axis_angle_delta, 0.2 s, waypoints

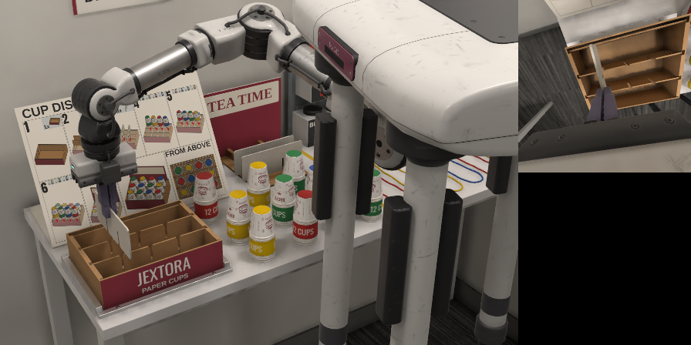R 397 509 150, 0 0 -100, 29 -96 0, 2. Base. Camera -855 525 869, 86 -21 -47, -25 -97 -1

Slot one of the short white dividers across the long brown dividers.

position: 0.0 -0.1 -1.8; rotation: -0.03 -0.01 1.00 0.5; gripper: 0.0
base: 0.0 0.0 0.0
